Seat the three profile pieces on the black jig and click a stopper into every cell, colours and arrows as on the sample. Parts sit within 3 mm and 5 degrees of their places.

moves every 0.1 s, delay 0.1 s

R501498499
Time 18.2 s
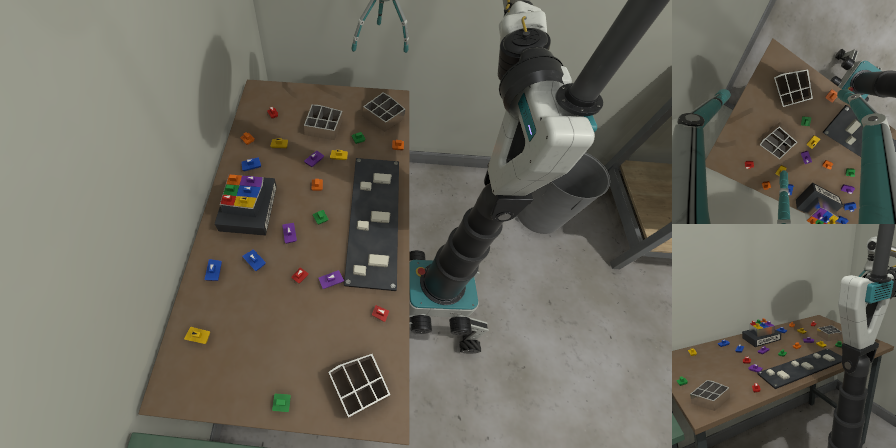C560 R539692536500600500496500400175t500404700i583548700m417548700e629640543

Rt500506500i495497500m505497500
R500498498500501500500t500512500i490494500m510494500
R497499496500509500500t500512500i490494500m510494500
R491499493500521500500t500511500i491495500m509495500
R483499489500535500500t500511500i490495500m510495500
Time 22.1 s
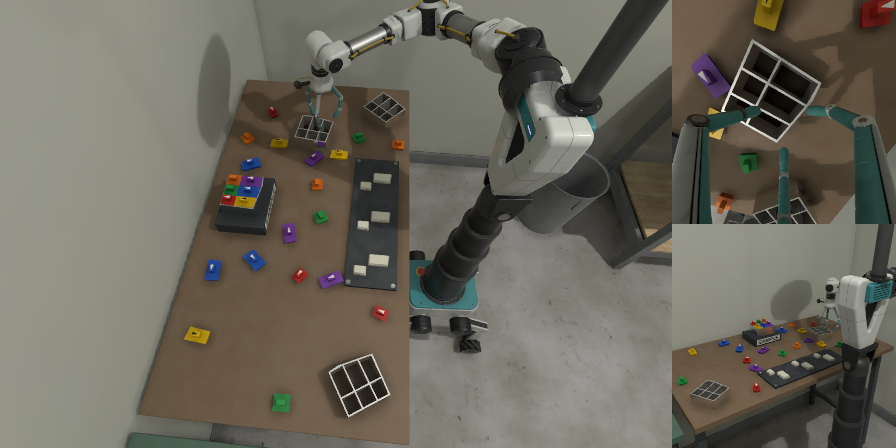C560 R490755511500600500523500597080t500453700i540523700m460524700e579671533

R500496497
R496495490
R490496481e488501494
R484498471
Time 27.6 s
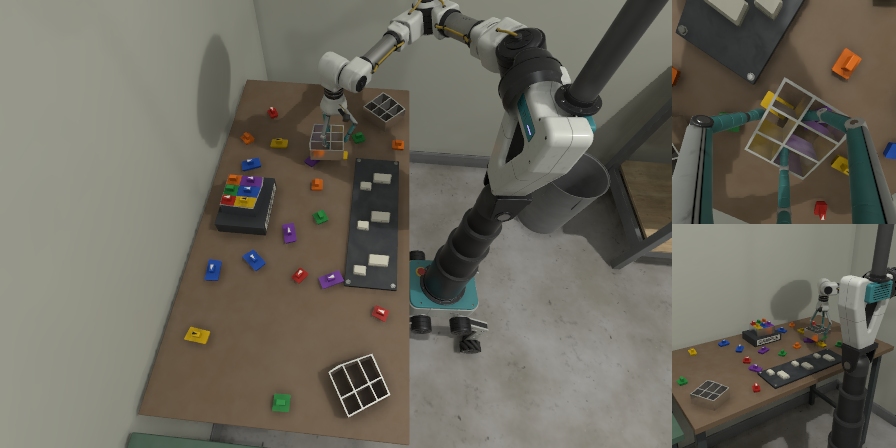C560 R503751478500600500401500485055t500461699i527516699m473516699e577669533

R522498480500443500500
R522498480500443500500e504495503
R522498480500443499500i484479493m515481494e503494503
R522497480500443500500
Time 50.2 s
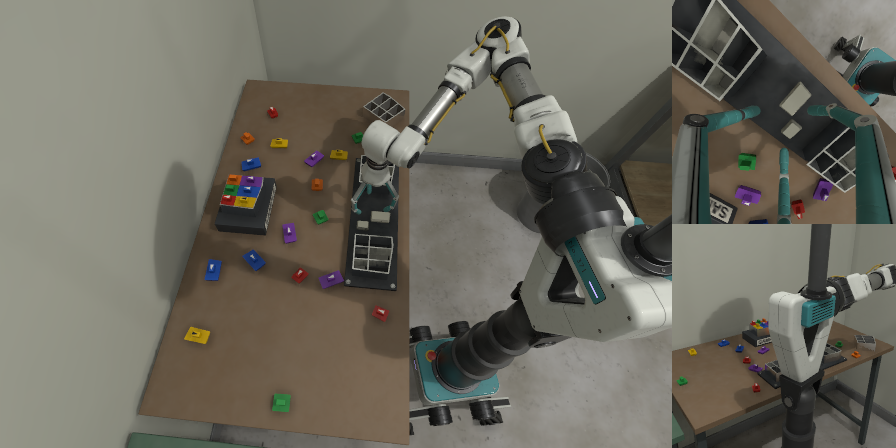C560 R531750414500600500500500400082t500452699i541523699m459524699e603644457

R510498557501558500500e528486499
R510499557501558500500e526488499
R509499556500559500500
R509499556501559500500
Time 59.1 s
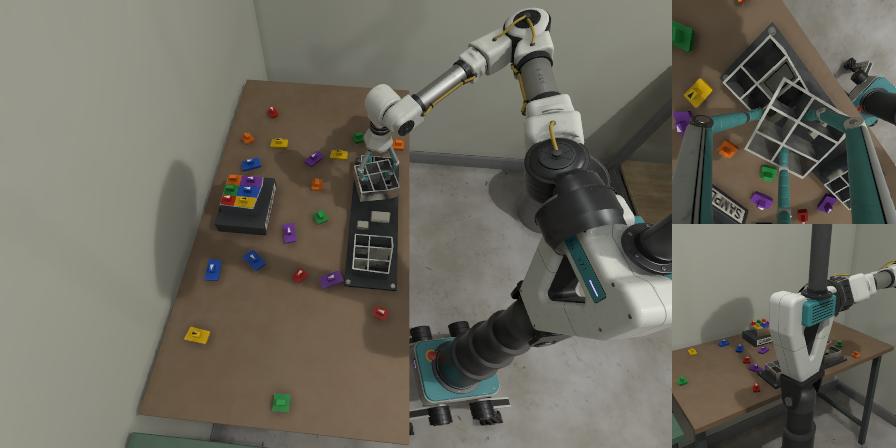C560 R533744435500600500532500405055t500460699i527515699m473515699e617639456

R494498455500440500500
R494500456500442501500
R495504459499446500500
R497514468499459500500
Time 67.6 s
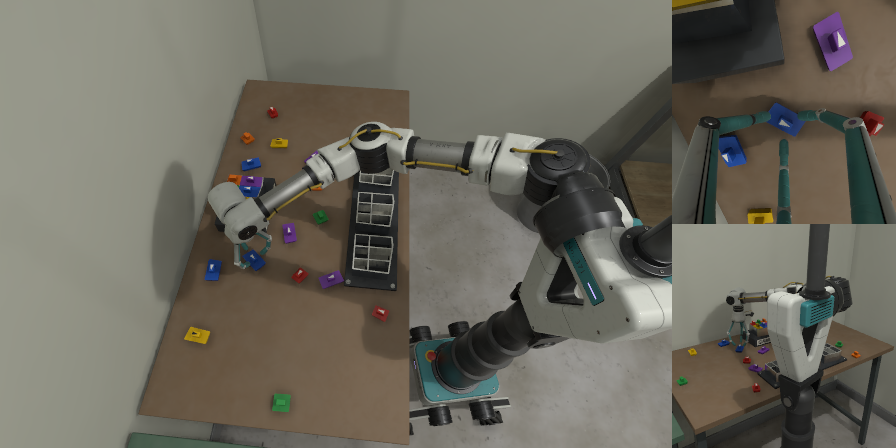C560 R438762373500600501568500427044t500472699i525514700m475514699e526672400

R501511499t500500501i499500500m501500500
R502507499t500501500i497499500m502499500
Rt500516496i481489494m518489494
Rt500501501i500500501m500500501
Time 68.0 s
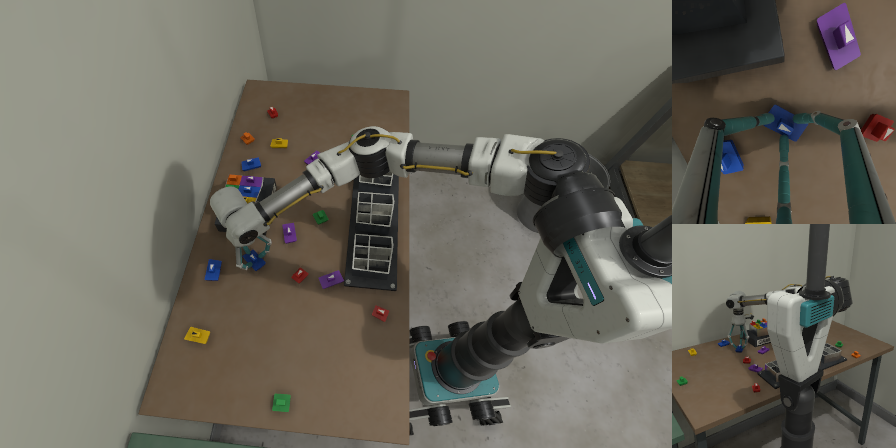C560 R438766373500600501568500427030t500478699i518511699m482511698e526674398

Rt500495502
Rt500492503i510506503m492506503
Rt500498500i504502501m497502501
Ri501500500
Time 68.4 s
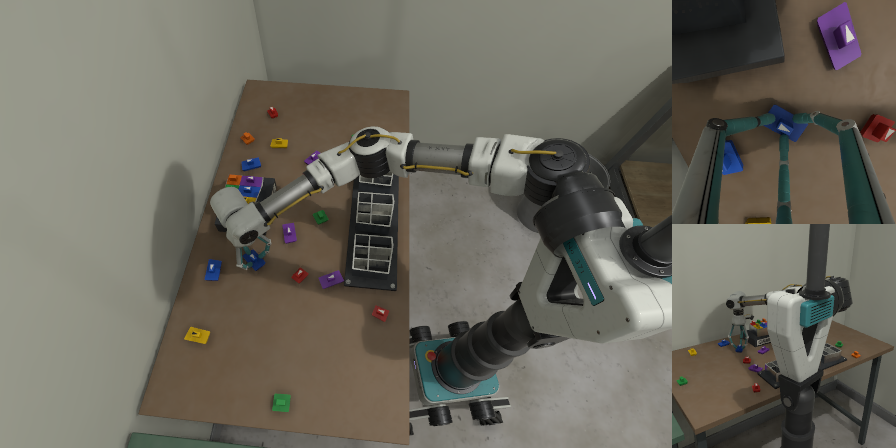C560 R438766373500600501568501427033t500477700i520512700m480512700e526675398

R501499499t500505500i496498500m503498500
Rt500505500i494497500m505497500
R500500499499500500500t500505500m505497500
Rt500506500i494497500m505497500
Rt500506500i495497500m505497500
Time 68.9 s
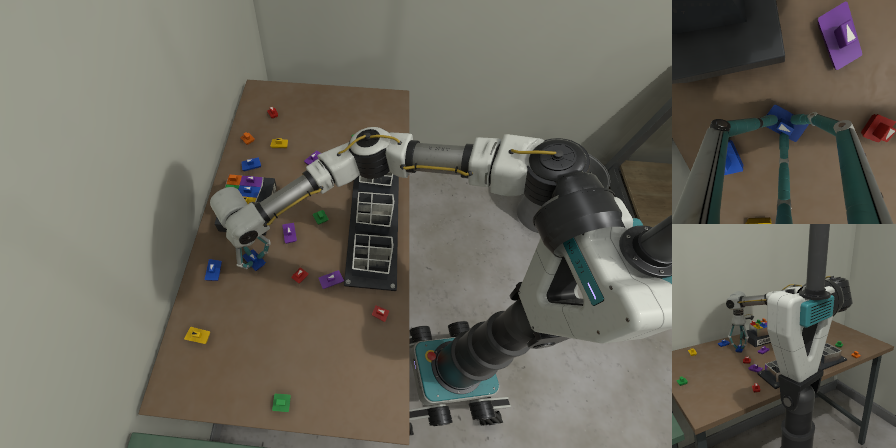C560 R438767373500600500568500427021t500483700i515509700m485509700e526675397

Rt500506500i495497500m505497500
Rt500501499i498499499m505497499
Rt500507497i491495496m508495496
Rt500513495i483490493m515491493
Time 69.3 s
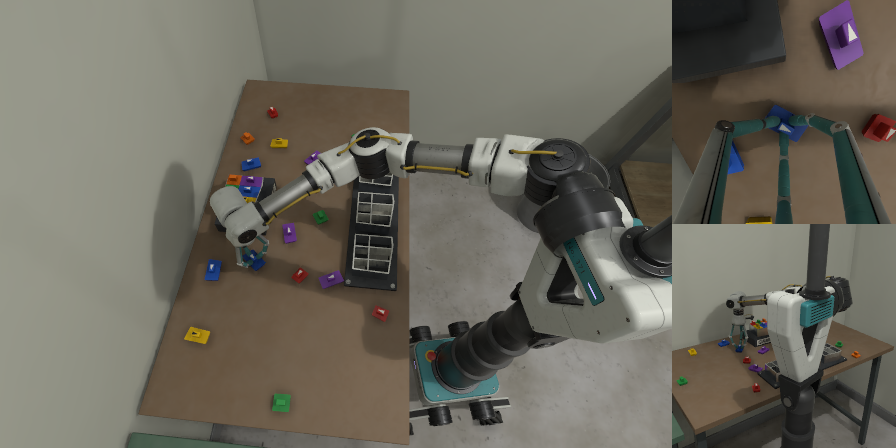C560 R438766373500600500568500427015t500486700i513507700m488507700e525675397

Rt500518493i477487490m521488490
R502497500
R503490500500501500500t500516494
R505480502500503500500
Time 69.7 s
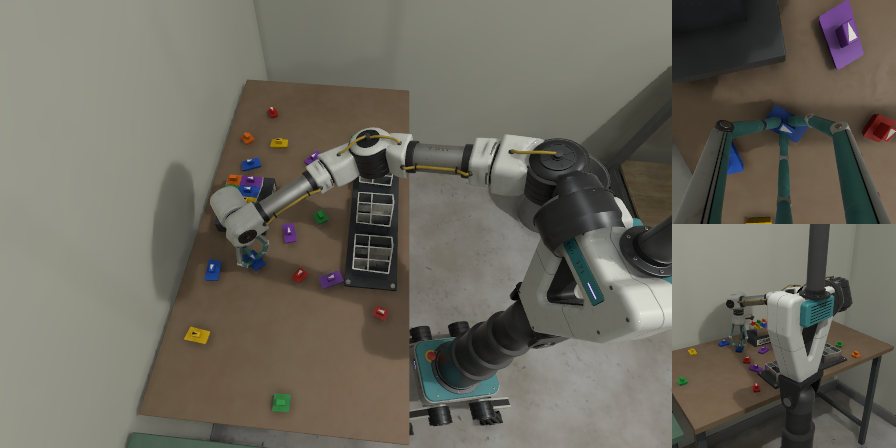C560 R438766373500600500568500427011t500489698i511507699m489506699e526675397

R516465510500510501500t500515495
R531455520500519501500e521481550
R549451534500530501500
R561455542499538500500
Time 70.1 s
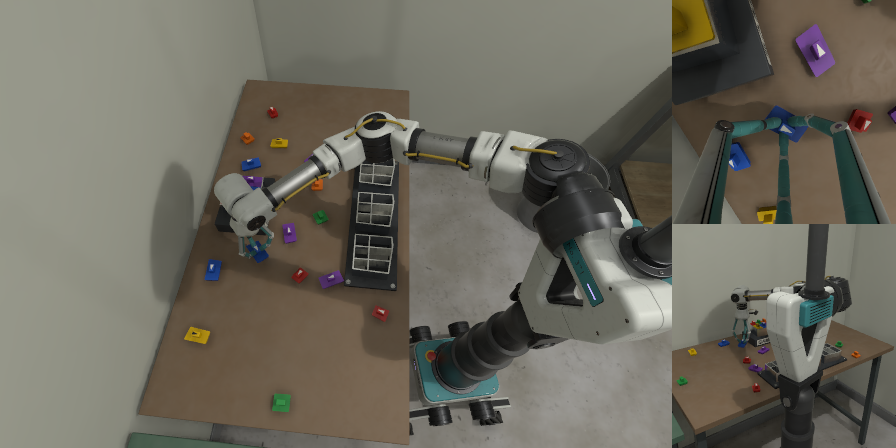C560 R444755377499600500557501418011t500489698i511507699m489506699e529671407

R568469547499542500500
R570482548499544500500
R571492548499545500500m521489491
R571497548499545500500
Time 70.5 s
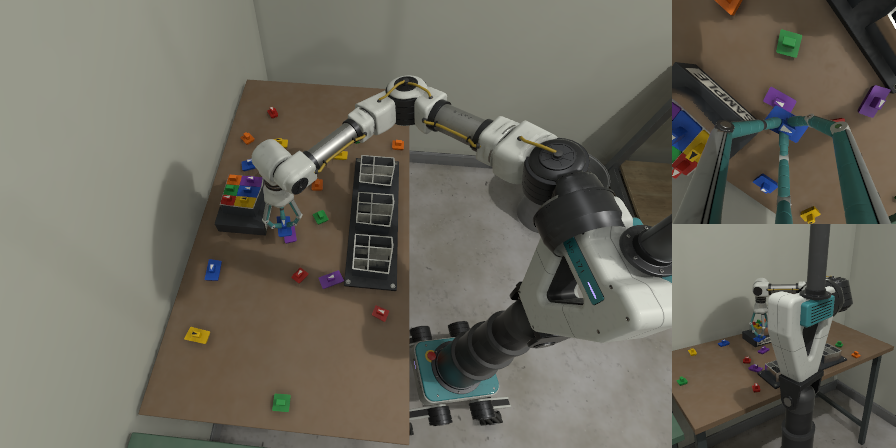C560 R469745396497600500504500400011t500489698i511507699m489506699e554664437

R571498548499545500500
R570498548498544500500
R570498548498545500500
R570498548498545500500
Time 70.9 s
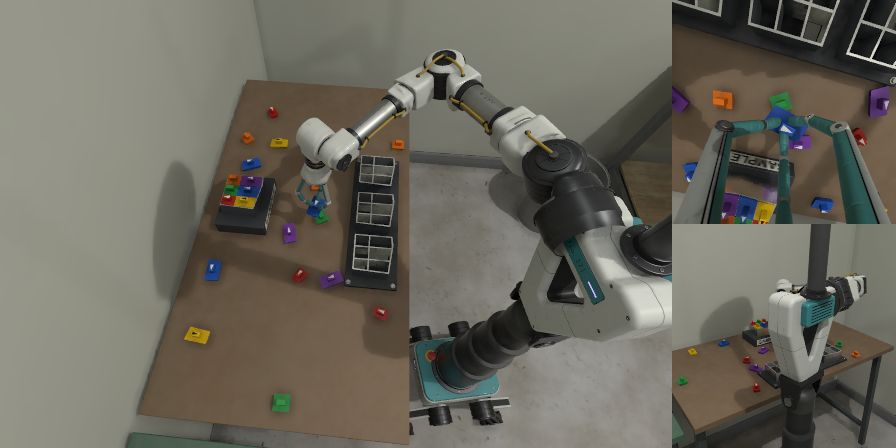C560 R490745411496600500458499409011t500489698i511507699m490506699e573659448

R570499547498545500500
R569498547498544500500
R570498547498544500500m522490490e570462506
R569498548498544501500e569463500
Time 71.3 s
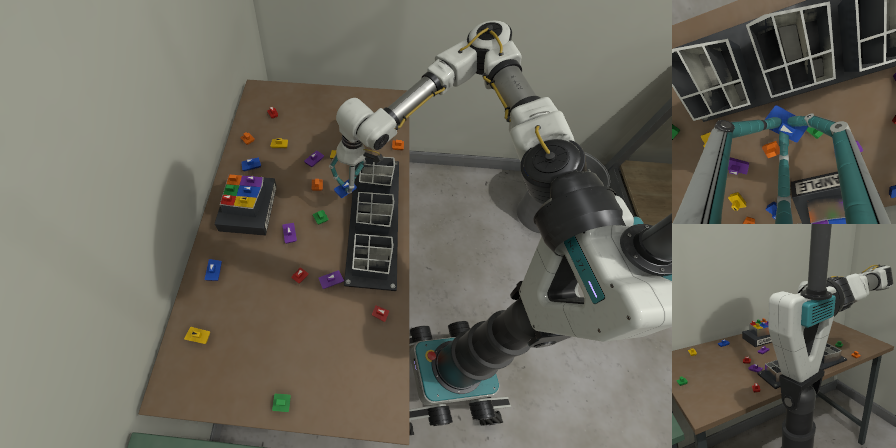C560 R517745430495600501414496450011t500489698i511507699m490506699e604642457

R569499547498544501500e567466495
R566499546498542501500e561468491
R555502537498534500500
R540506527499525500500
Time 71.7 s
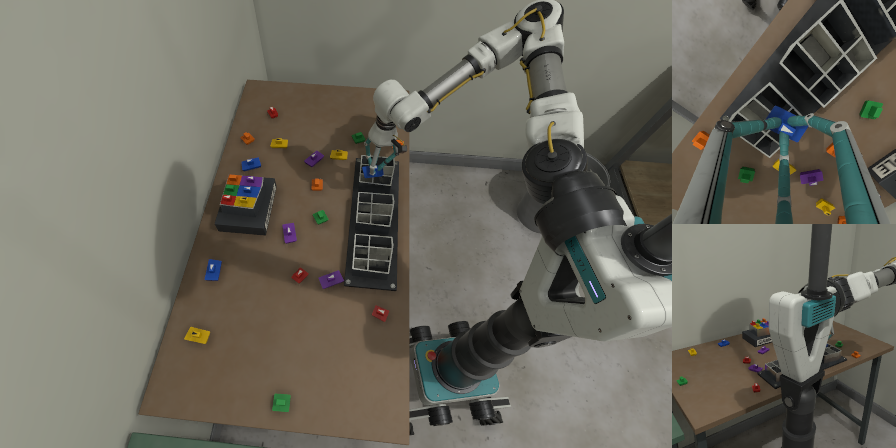C560 R538745445494600501400494493011t500489698i511507699m490506699e622633455

R523510514499514500500
R510512506
R503509501500502499500
R500505500t500514496i477488490
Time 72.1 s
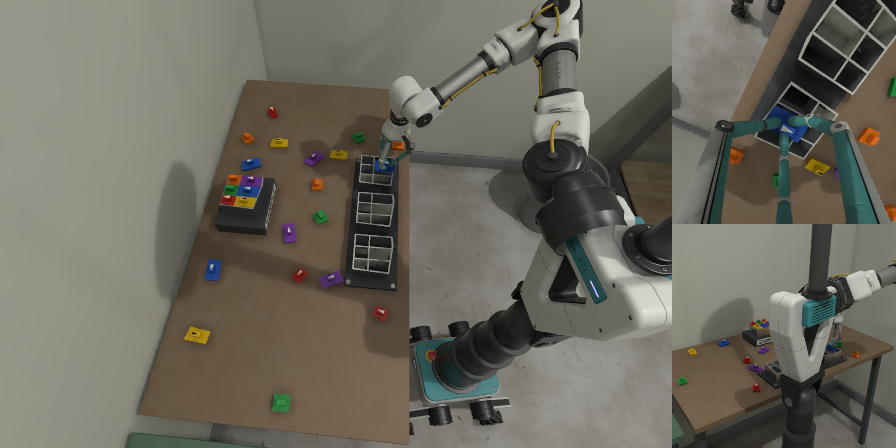C560 R546749450494600500401494510011t500489698i511507699m490506699e629629453

R500501499501500500500
hold
hold
hold
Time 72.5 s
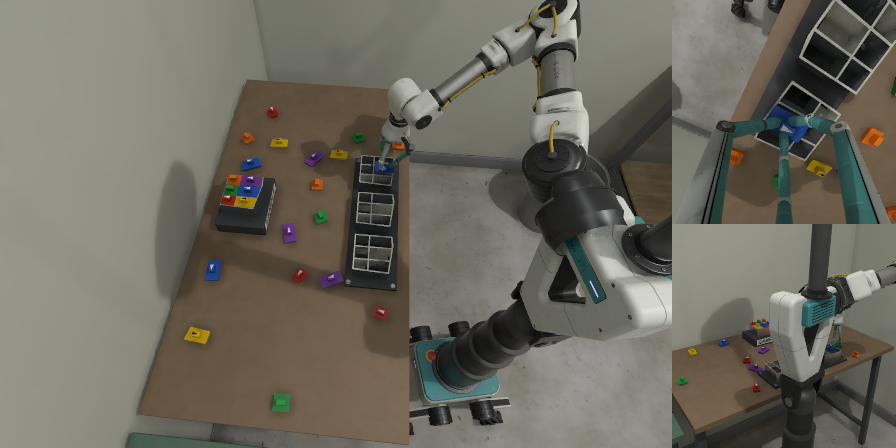C560 R546750450494600501401494510011t500489699i511507699m490506699e629629453

hold
hold
hold
R499499498
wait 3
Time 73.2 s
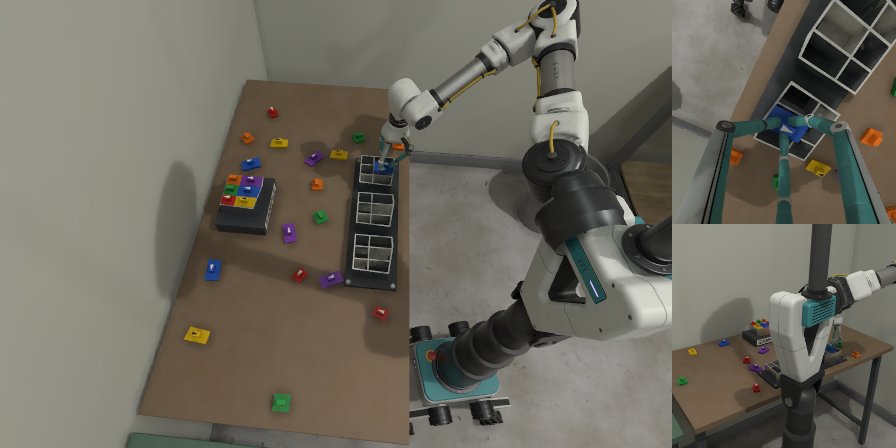C560 R545750450494600501401494510011t500489699i511507699m490506699e629629453

Ri476489490
hold
hold
R500501498499501499500
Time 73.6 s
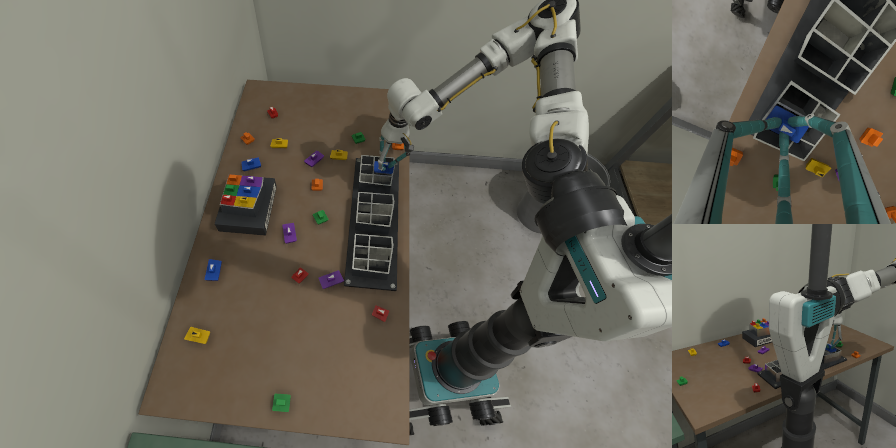C560 R545750450494600501401494510011t500490699i511507699m490507699e629629453

R499504498499502499500
R499506498499502499500
R500508499
R501508499
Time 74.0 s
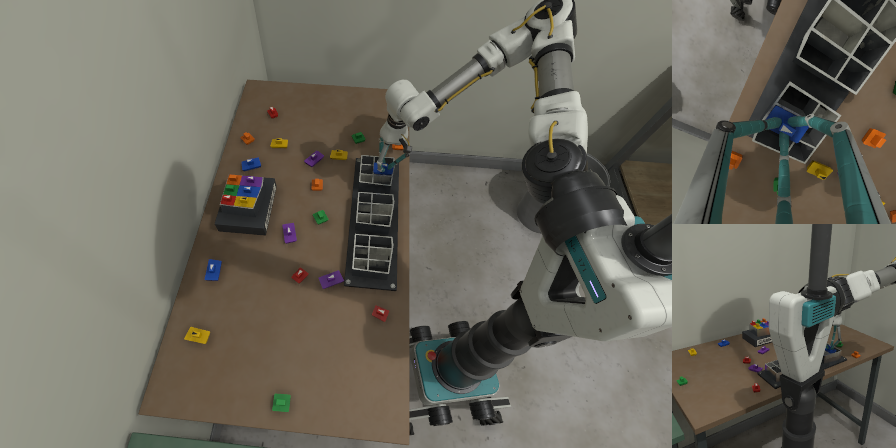C560 R545752450496600500401496512011t500490699i511507699m490507699e627630454

R501508499
R500506499
R500505499
hold
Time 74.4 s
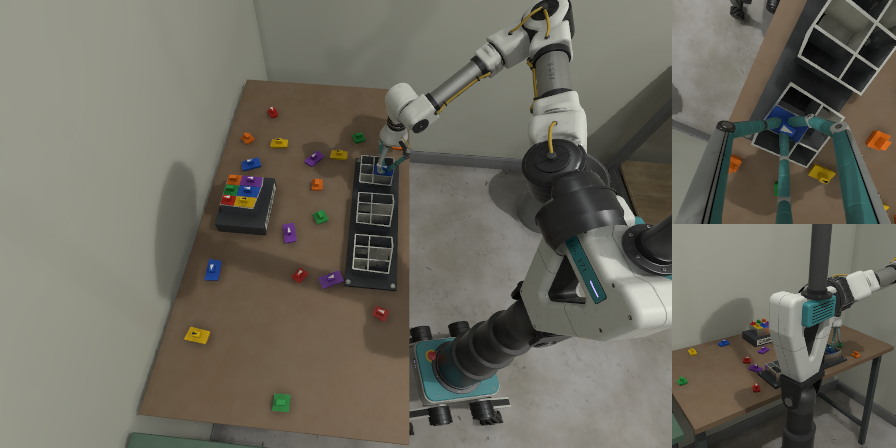C560 R545754450496600500401496512011t500490699i511507699m490507699e626630454

R500504499t500513495i477489490m523490490
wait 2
R500502499t500506498i488494496m512495496
R500498499t500500501i500500501m500500501
R500492499t500499500i501501500m499501500
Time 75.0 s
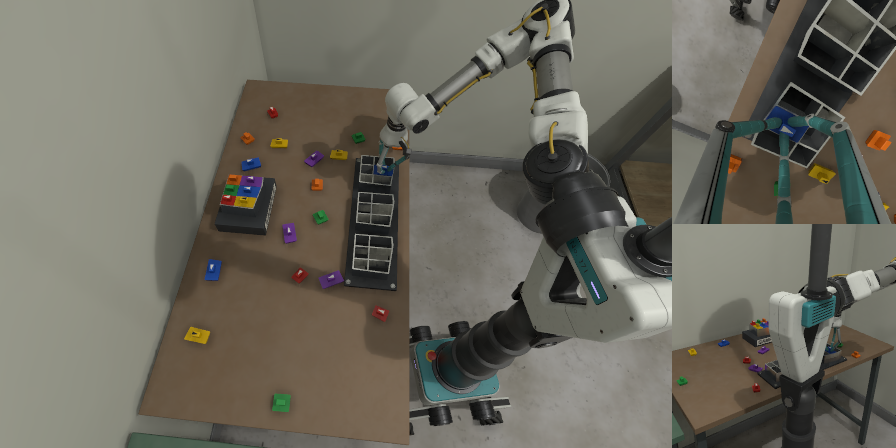C560 R545754450495600500401495512011t500490698i511507699m489507699e626631454

R499485500t500499500i501501500m499501500
R492478505t500498499i501501499m499501499e503503500
R483475511500500499500t500498500i501501500m498501500
R467481523500499499500t500492500i506504499m493504500
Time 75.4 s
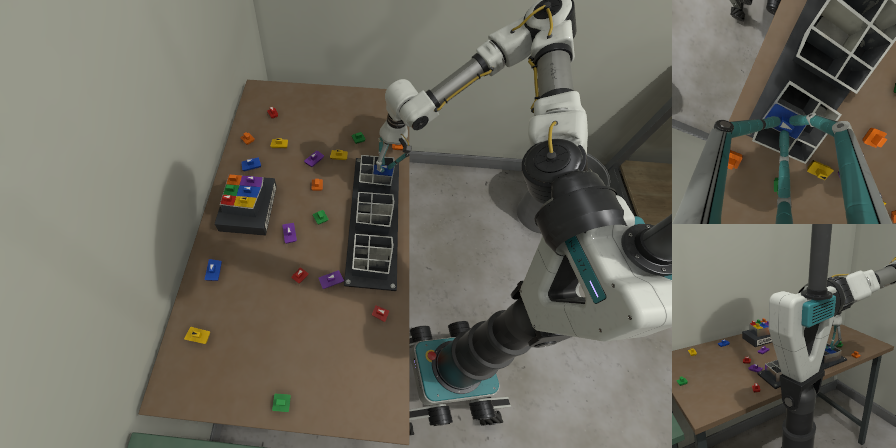C560 R544750450496600500401496512017t500486699i514509700m488508699e627630454

R454491532500499498500i506503500m494503500
R445500539500499498500
R442506542500499498500i501500500
R443517542
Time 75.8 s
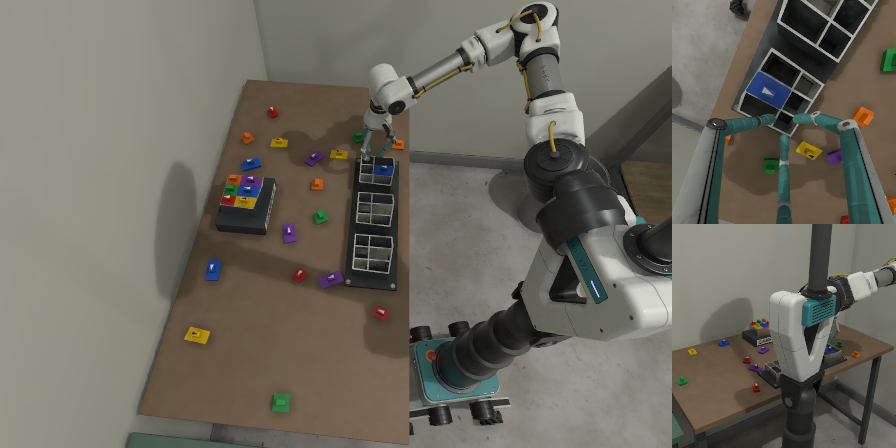C560 R531746461497600499401498511031t500478699i519512699m481511699e617636456

R446528540501499499500
R456537532501499499500
R468540523
R483535512502499500500
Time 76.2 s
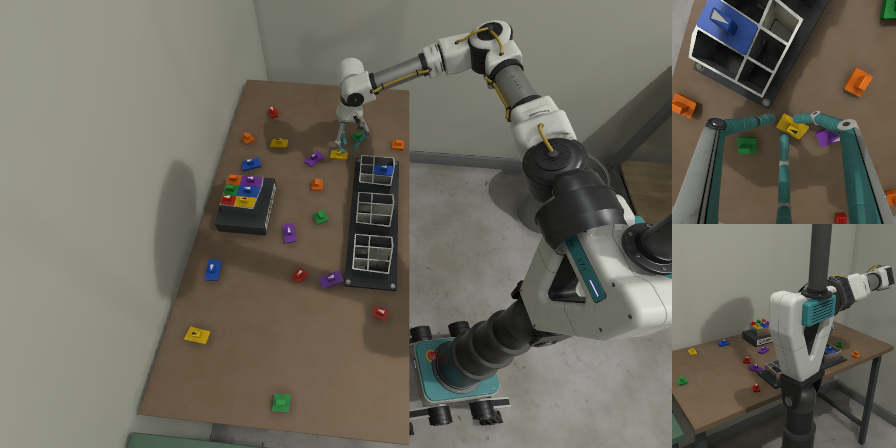C560 R511755475500600498401500510031t500478699i519512699m481511699e596647456

R494527505
R500515501
hold
R502501499
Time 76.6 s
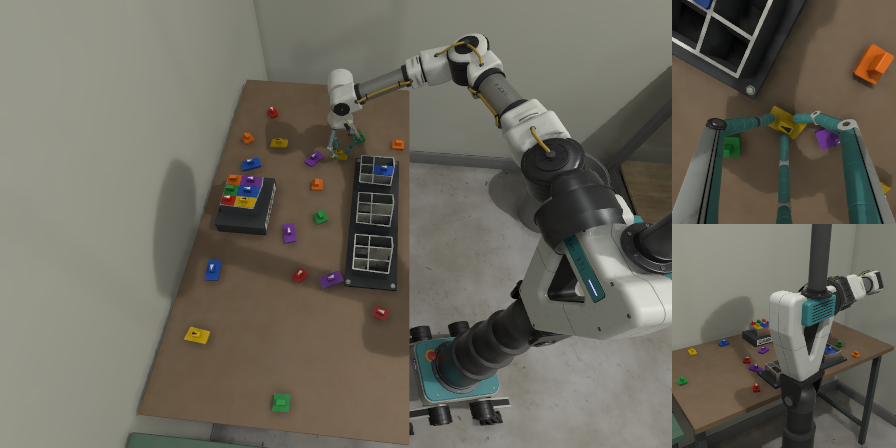C560 R507766479500600500400500509031t500478699i519512699m481511699e588653454

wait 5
R502498499
hold
hold
Rt500504500i496497500m504497500
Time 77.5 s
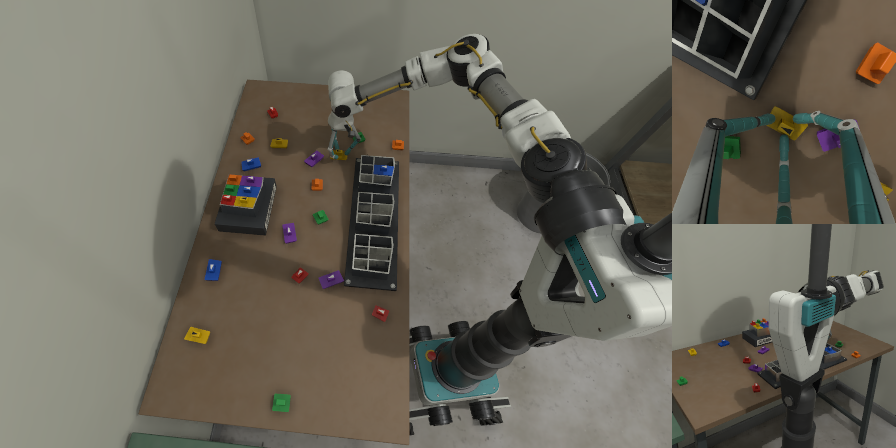C560 R507766479500600500400500509031t500478699i519512699m481511699e588653454

R502499499
Rt500504500i496497500
Rt500504500i496498500m504498500
Rt500504500i496498500m504498500
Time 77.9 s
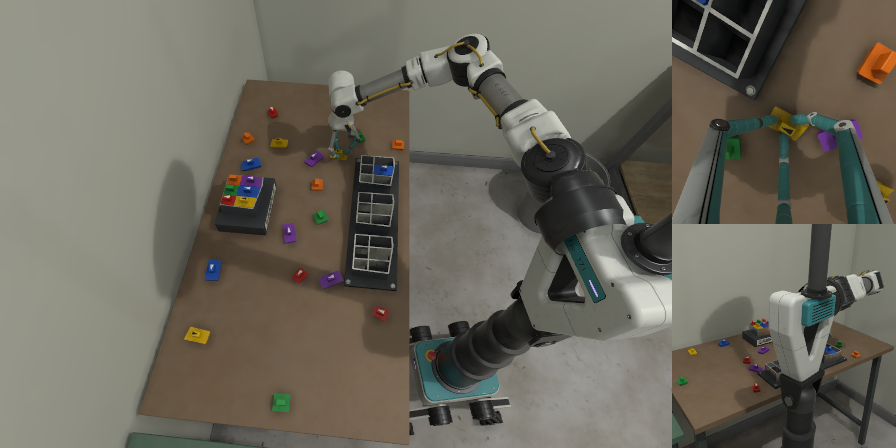C560 R507766479500600500400500509020t500483699i514508699m486508699e588653454

R501498499t500504500i496498500m504498500
Rt500504500i496497500m504498500
Rt500504500i500500499m499500500
Rt500502499i496498498m504498498
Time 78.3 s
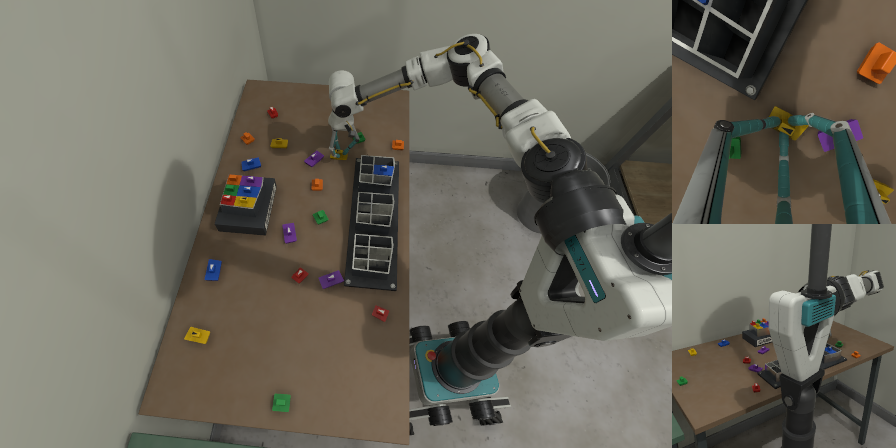C560 R507766479500600500400500509014t500487700i512507700m488507700e588653454

R501497499t500507497i488494495m512493495
R501490498t500512495i480489493m520489492
R502480497500497500500t500514494i478488491m522488491
R506465493500487500500t500514495i479489491m521490491
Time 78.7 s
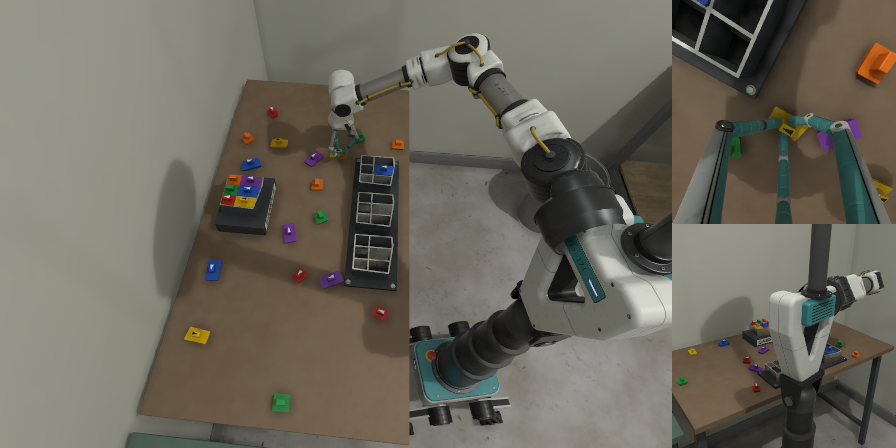C560 R507764479500600500400500509010t500490698i511505699m489505699e589652454

R511455488500475499500i479490491m521490491
R516450482500461499500t500512496
R520452478499451499500
R522464476499446499500e525488504
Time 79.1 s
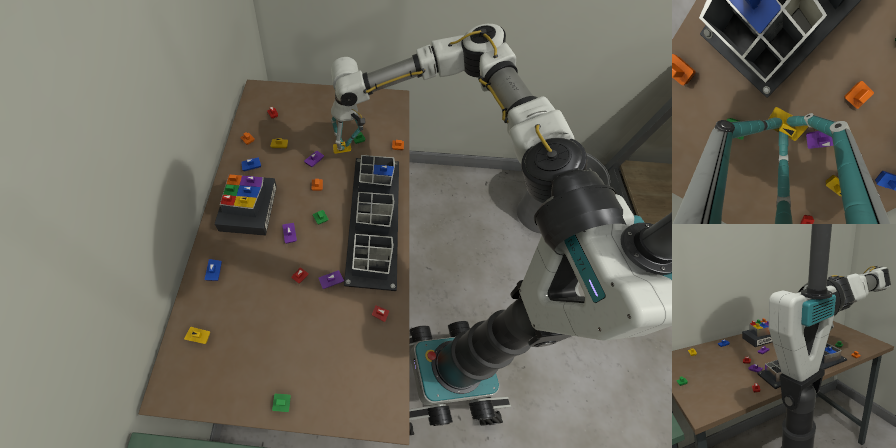C560 R510750475500600500403500477010t500490698i511506699m489505699e595648456

R523477475499444499500
R522489474499443498500
R522495474498442498500
R522498474498442498500m522491491
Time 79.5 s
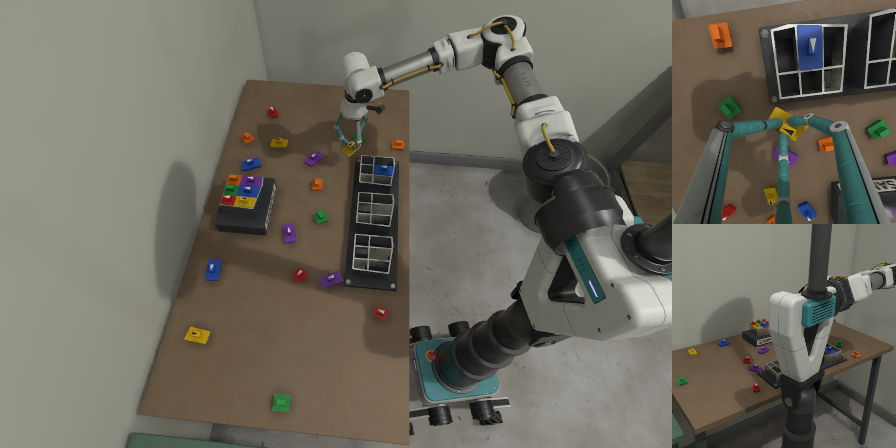C560 R518743466502600500439501421009t500490698i511505699m489505699e605643457

R522499475498442499500
R523498475498443499500
R523498475498443499500i478491491e516496500
R522498474497443499500e514495499
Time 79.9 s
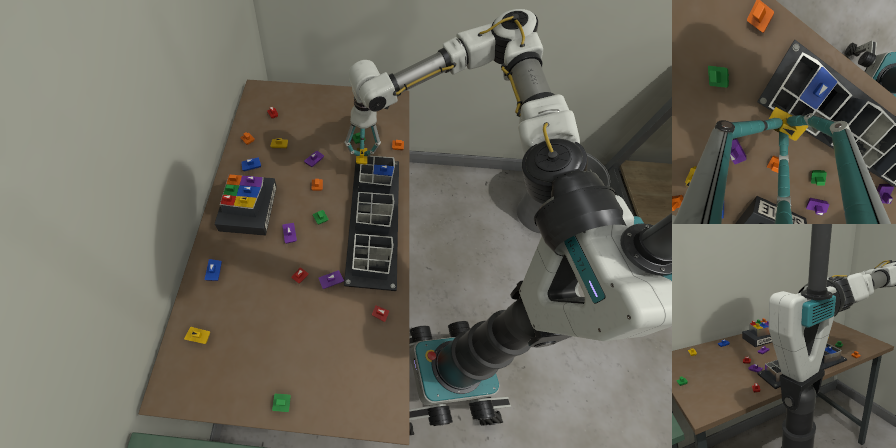C560 R527743457504600500513499401009t500491698i511506699m489506699e612639457

R522499474497442499500e514495499
R523500474497442499500e514494499
R522498475497443499500
R522498475497444499500
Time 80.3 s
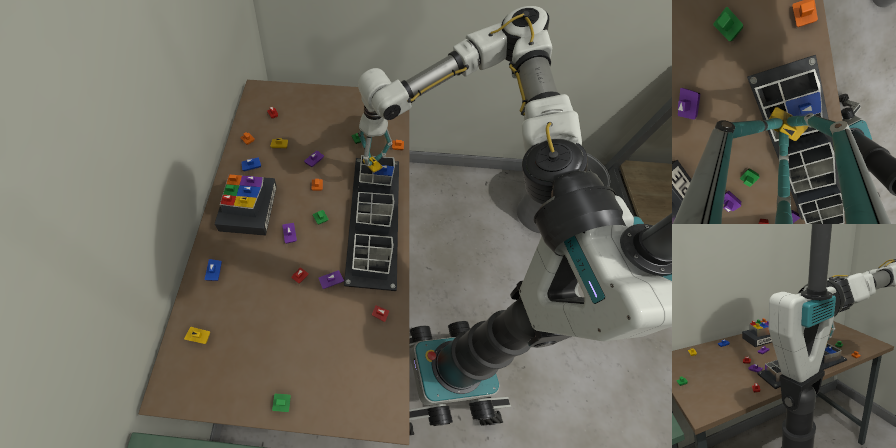C560 R534743448505600500573496432009t500491698i511506699m489506699e617637456

R521500476497446499500m523491490
R517505480497455500500
R513511485498467500500
R508515491499481500500t500511496i477492490
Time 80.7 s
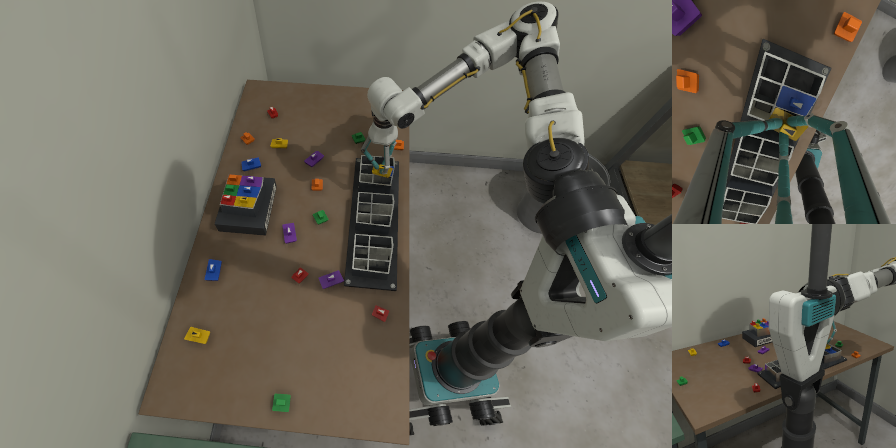C560 R540744442506600499597494478009t500491698i511506699m489506699e619635456

R504516495
R501511498
R501506499i477492491m523492491
hold
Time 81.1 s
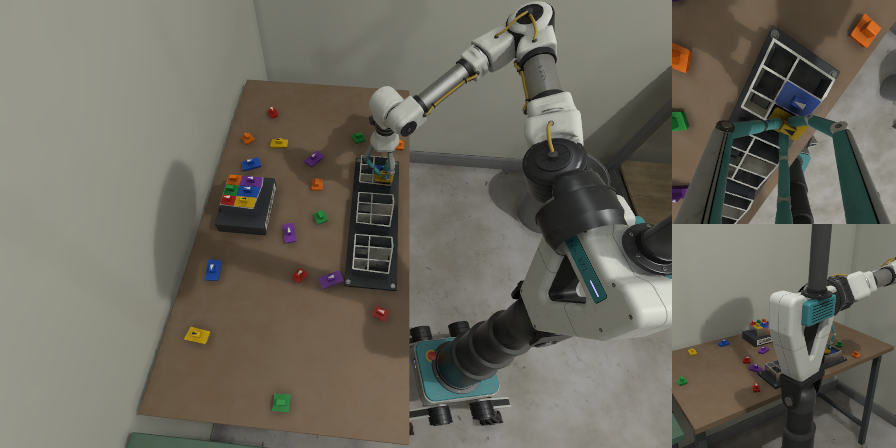C560 R541749440506600500599494490009t500491698i510506699m489506699e618635456

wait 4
R500499499t500509497m524492490
hold
hold
R499499499500499500500
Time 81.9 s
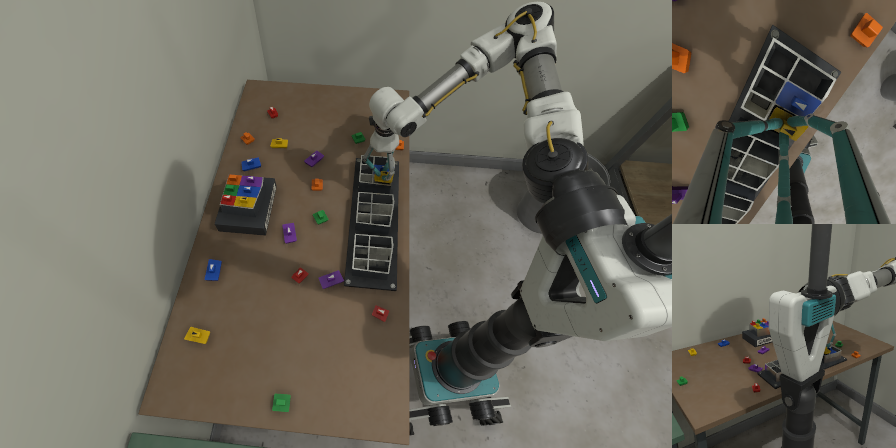C560 R541749440506600499599494489009t500491698i511506699m489506699e618635456

R499500499500498499500
R498501498500498498500
R498502498500498498500
R499504499
